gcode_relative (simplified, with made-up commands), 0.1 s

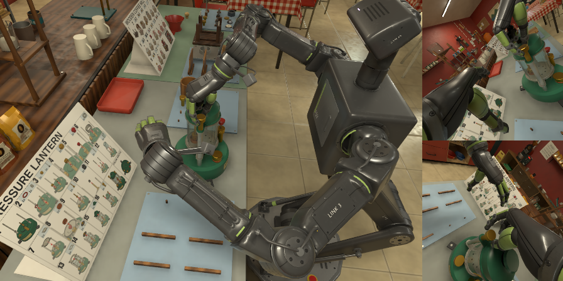R 469 77 272, 2 -1 -100, 90 43 2, 6, tips -2 31 124, 31 60 125, 6 45 69, -10 42 62, -22 41 56. L 564 188 244, 13 -35 -93, -36 85 -37, 96, tips 15 24 116, 21 -118 117, 4 -118 118, -12 -119 114, -28 -114 95. Base. Camera 411 702 808, 3 -71 -71, -99 -9 5

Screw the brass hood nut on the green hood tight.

T1 G91 G1 X0.0 Y0.0 Z0.0 A0.0 B0.0 C0.0 S0.0
T1 M100 (thumb) 4.0 1.6 0.2
T1 M100 (index) -1.7 -2.5 -0.6
